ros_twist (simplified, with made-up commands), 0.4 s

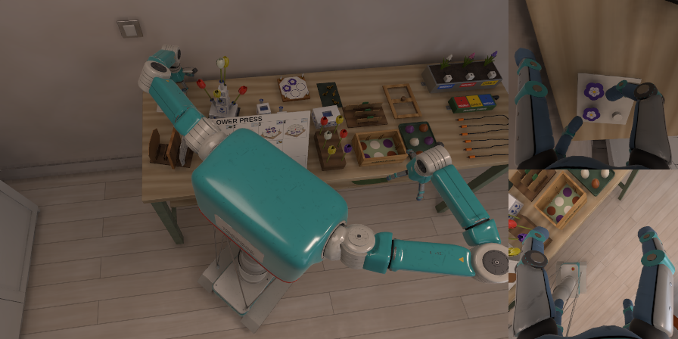R 418 -304 355, 34 -1 -94, -66 -71 -23, 126, tips 0 -80 119, 80 0 119, 0 80 119, -80 0 119. L 298 743 71, -1 -1 -100, -2 -100 1, 48, tips 0 31 111, 93 0 112, 0 -31 112, -96 0 108. Base. Camera -344 -184 1390, 37 26 -89, 64 -77 4

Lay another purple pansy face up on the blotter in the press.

right_twist: {linear: {x: 0.000, y: 0.000, z: 0.000}, angular: {x: 0.00, y: 0.00, z: 0.00}}
right_gripper: {position: 0.126}
right_thumb: {thumb_x: 0.000, thumb_y: 0.000, thumb_z: 0.000}
right_index: {index_x: 0.000, index_y: 0.000, index_z: 0.000}
right_middle: {middle_x: 0.000, middle_y: 0.000, middle_z: 0.000}
right_ring: {ring_x: 0.000, ring_y: 0.000, ring_z: 0.000}
left_twist: {linear: {x: -0.016, y: 0.009, z: -0.030}, angular: {x: 0.00, y: 0.00, z: 0.00}}
left_gripper: {position: 0.048}
left_thumb: {thumb_x: 0.000, thumb_y: 0.000, thumb_z: 0.000}
left_index: {index_x: 0.000, index_y: 0.000, index_z: 0.000}
left_middle: {middle_x: 0.000, middle_y: 0.000, middle_z: 0.000}
left_ring: {ring_x: 0.000, ring_y: 0.000, ring_z: 0.000}
cmd_vel: {linear: {x: 0.000, y: 0.000}, angular: {z: 0.000}}
